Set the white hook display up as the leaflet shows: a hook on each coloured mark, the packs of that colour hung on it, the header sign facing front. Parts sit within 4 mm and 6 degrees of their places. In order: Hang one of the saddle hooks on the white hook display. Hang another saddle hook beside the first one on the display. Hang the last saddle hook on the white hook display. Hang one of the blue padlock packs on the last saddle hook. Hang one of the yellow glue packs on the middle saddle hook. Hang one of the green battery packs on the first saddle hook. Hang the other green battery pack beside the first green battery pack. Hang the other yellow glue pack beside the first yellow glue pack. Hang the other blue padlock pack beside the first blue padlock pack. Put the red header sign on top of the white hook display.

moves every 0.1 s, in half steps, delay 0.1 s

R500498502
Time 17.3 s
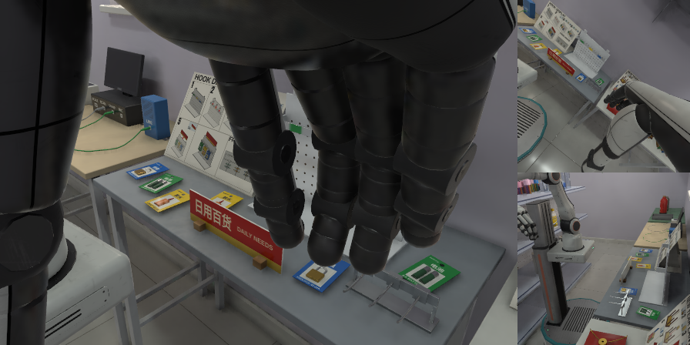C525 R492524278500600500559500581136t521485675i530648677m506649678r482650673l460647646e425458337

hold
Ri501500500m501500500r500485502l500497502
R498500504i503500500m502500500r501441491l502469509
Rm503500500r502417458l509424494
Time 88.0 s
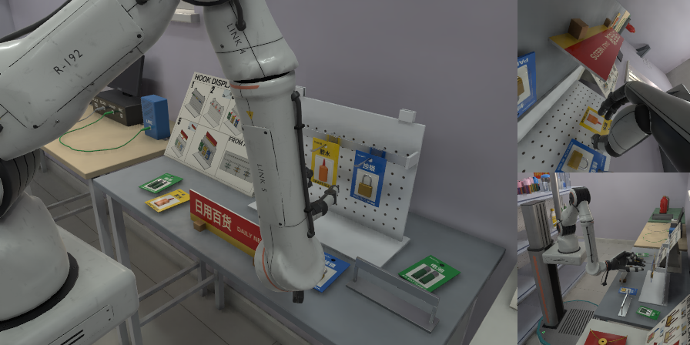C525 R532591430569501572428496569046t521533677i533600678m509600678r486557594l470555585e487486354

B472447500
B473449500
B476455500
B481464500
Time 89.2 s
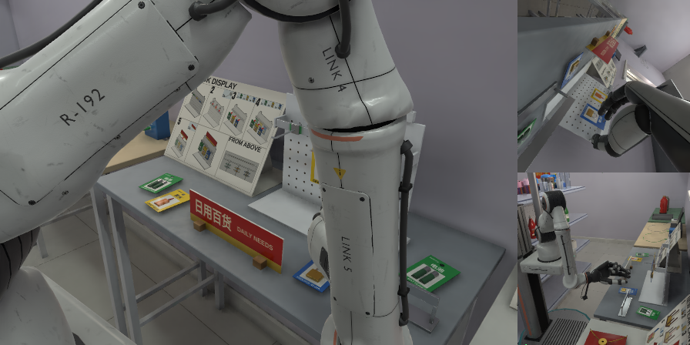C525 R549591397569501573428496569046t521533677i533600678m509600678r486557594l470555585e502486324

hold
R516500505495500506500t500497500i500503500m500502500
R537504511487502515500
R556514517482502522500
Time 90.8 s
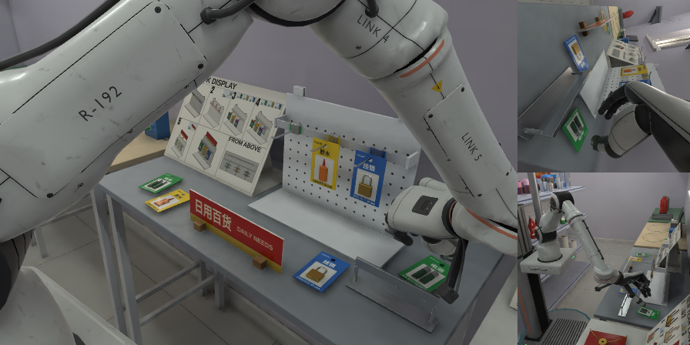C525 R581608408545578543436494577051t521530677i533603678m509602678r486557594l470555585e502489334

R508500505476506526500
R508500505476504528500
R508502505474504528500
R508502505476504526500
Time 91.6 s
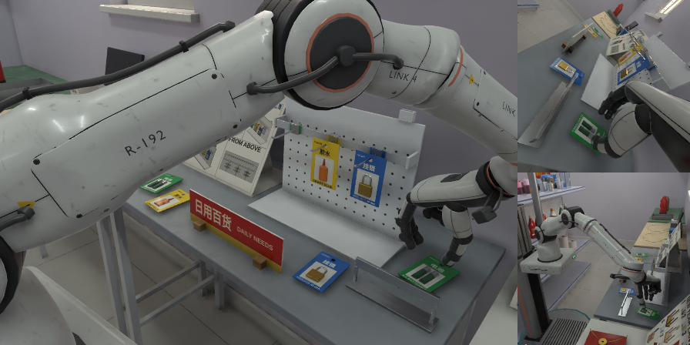C525 R583611408508599508442498581051t521530677i533603678m509602678r486557594l470555585e511511344

R502506504485502517500
R500514502491502509500
R498522500
R498516500
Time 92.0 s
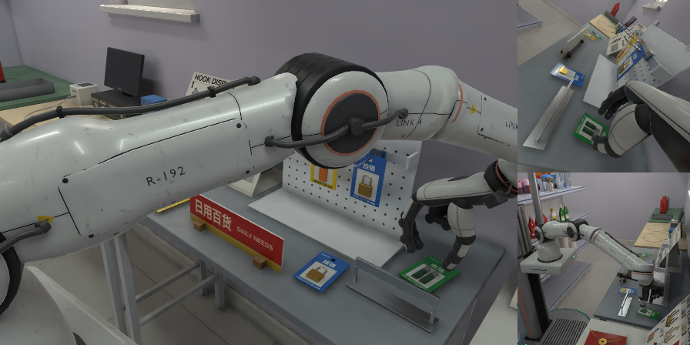C525 R583615408500600500443500582051t521530677i533603678m509602678r486557594l470555585e514523346

R498504500
R498498500500500500500
hold
hold
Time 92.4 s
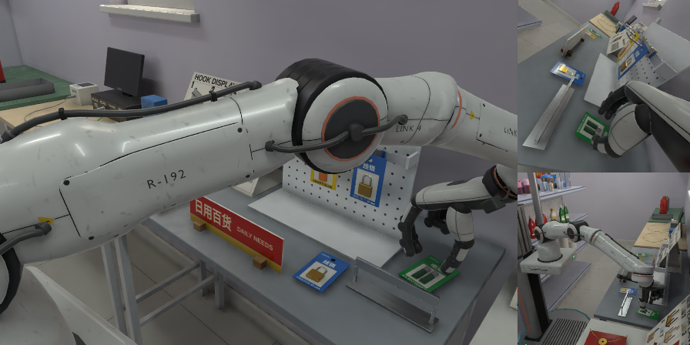C525 R583616408500600500443500582051t521530677i533603678m509602678r486557594l470555585e514524347

hold
hold
hold
R498496498
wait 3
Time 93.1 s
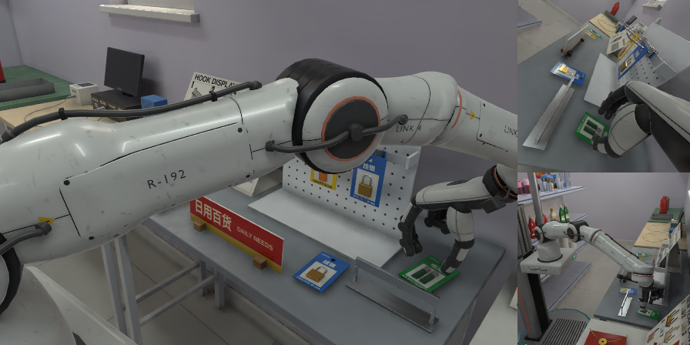C525 R584615408500600500443500582051t521530677i533603678m509602678r486557594l470555585e514524347

R496500498
R496504498
R498514498
R498522498
R498524498
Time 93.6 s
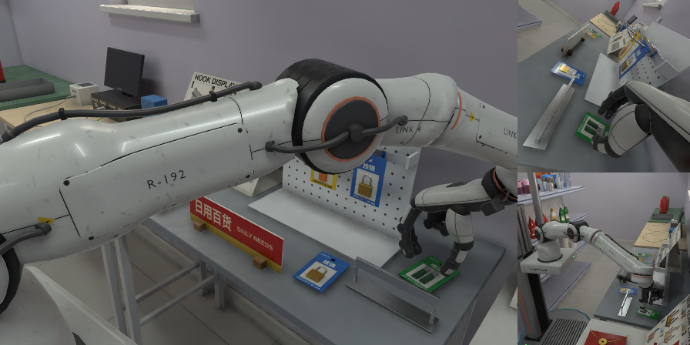C525 R583618408500600500443500582051t521530677i533603678m509602678r486557594l470555585e515525347

R498518498
R498510498
hold
hold
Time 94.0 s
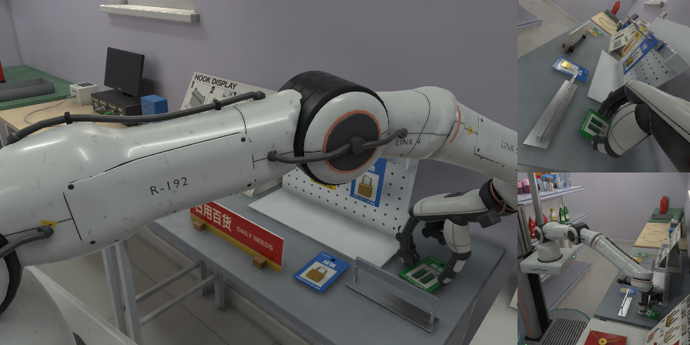C525 R583621408500600500443500582051t521530677i533603678m509602678r486557594l470555585e515527347

Rt500504500i500497500m500497500
Rt500506500i500495500m500494500
Ri500495500
Rt500505500i500495500m500494500
Rt500504500i500495500m500494500
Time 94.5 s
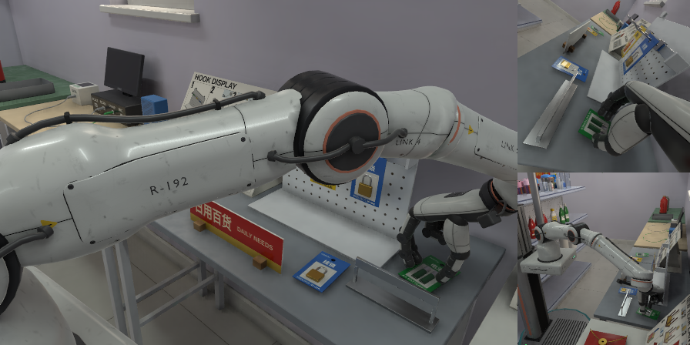C525 R583621408500600500443500582040t521536677i533598678m509597678r486557594l470555585e515527347

Rt500504500i500495500m500499500
Rt500504500i500495500
Rt500505500i500495500
Rt500505500i500495500
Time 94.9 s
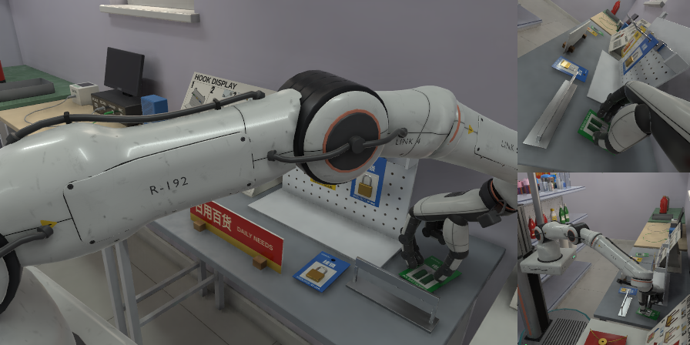C525 R583621408500600500443500582031t521540677i534592678m509594678r486557594l470555585e515527347

Rt500505500i500494500
Rt500501500i500494500
Rt500504499i500497499m500497499
Rt501511497i499495498m500494498r500501497l500501497
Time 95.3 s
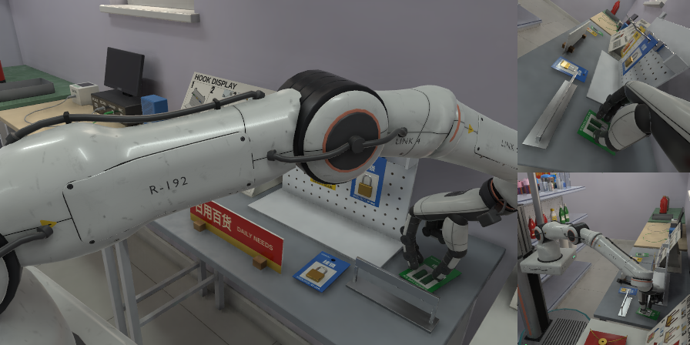C525 R583621408500600500443500582027t521542677i534587679m509595678r486557594l470555585e515527347

Rt502518495i498493497m500492497r500500496l501500496
Rt502519494i498491497m500493497r500500496l501501496
Rr500500496l501501496
Rr500500496l501501496
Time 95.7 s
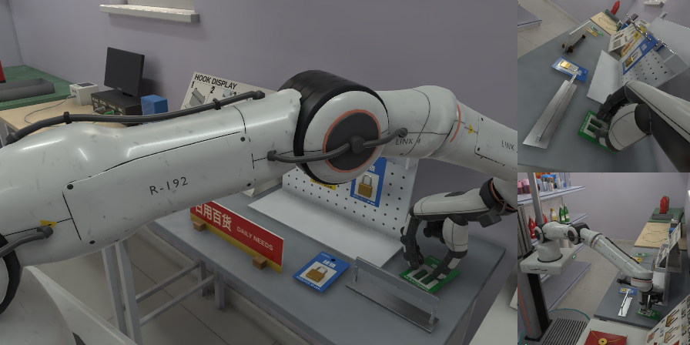C525 R583621408500600500443500582026t520543677i534588678m509593677r486557589l470556580e515527347

Rt503518495r500501496l500501497
R496498500r500501496l500500497
Rr499501496l500501497
hold
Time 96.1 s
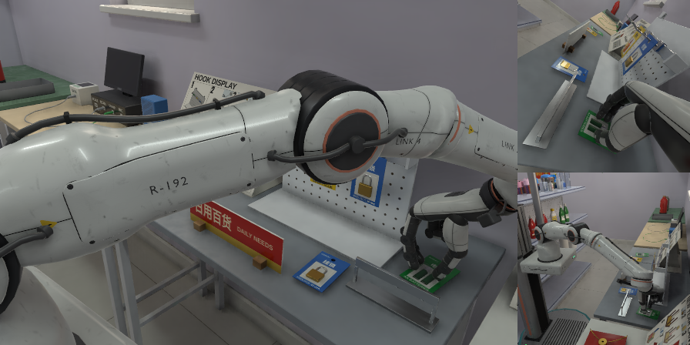C525 R583621408500600500443500582025t519544677i534588678m509593677r486558584l470557576e515527347

Rr499501497l500501497
R498496498
Rr500502498l500501498
hold
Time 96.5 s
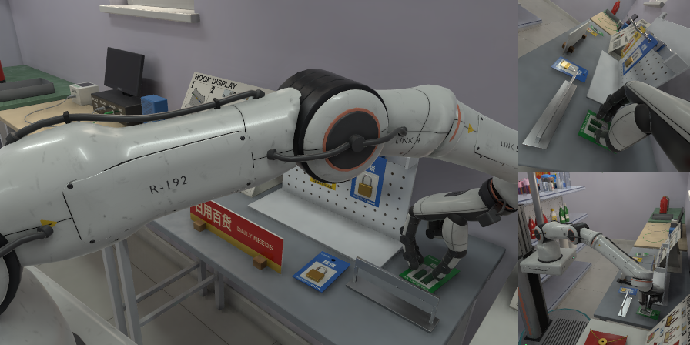C525 R583621408500600500443500582025t519544677i534588678m509593678r486559580l469559573e515526347

R498496500
hold
R498496500
R498496498
hold
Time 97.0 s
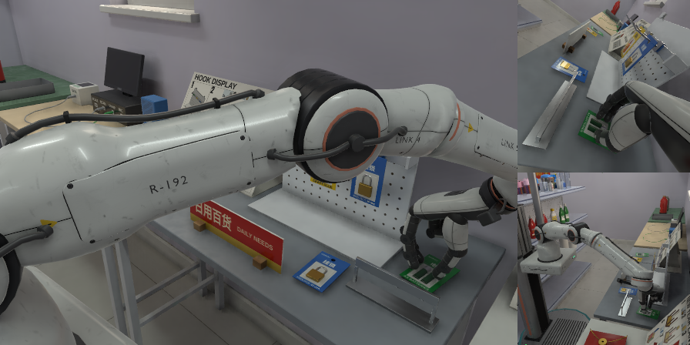C525 R583621408500600500443500582025t519544677i534588678m509593678r486560580l469559572e515526347

hold
hold
R496484498502500498500
R494472499503500494500
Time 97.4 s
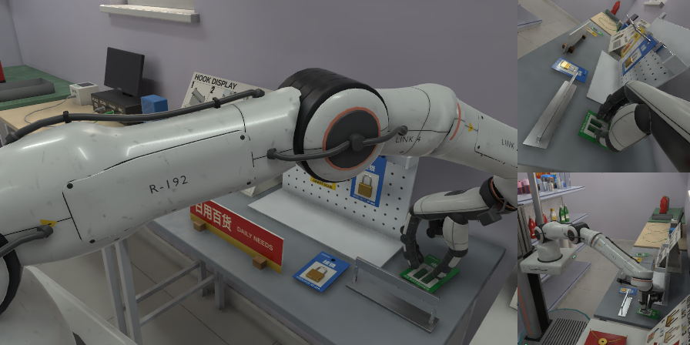C525 R583620408500600501443500582025t519544677i533588678m509593678r486560580l469559572e514525346

R490468497511500489500
R481472494515498485500
R471466488516498481500
R459456489518498480500
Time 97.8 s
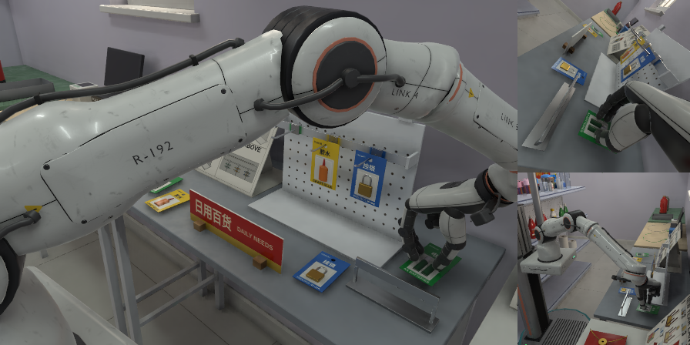C525 R580613407512599510442498582025t519544677i533588678m509593678r486560580l469559572e509505343

R453450488520498480500
R443446485520496478500
R432444484520496478500
R423446488522496476500
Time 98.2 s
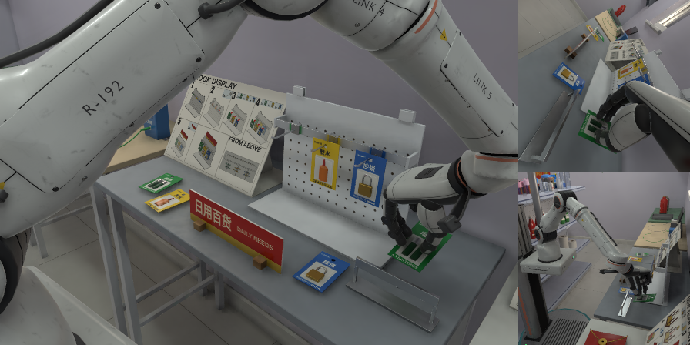C525 R570601406529592526440496580025t519544677i533588678m509593678r486560580l469559572e495482336

R415454493524496476500
R412466501524496476500
R412480509524496476500
R415494519524494476500
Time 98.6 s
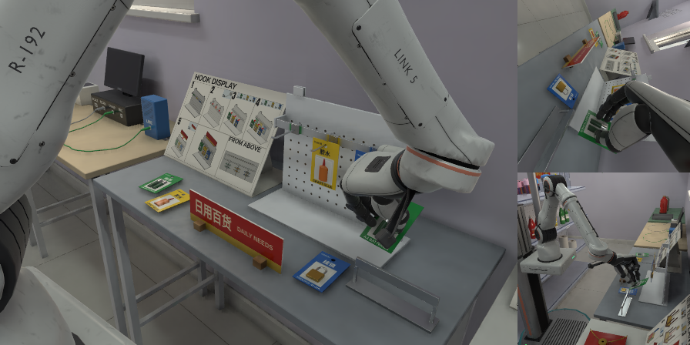C525 R552593407546578542438494578025t519544677i533588678m509593678r486560580l469559572e478467331

R416504527524494476500
R413510539524496474500
R412514547524496474500
R414516553524494474500
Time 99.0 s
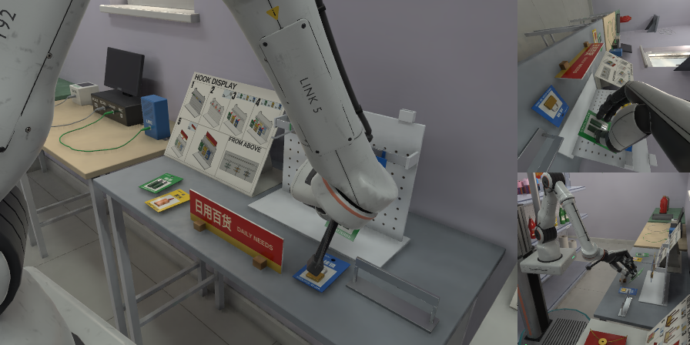C525 R534593416559559555435493576025t519544677i533588678m509593678r486560580l469559572e473465333

R415516559526494476500
R415510563524496476500
R415504565522496476500
R417498567520494478500
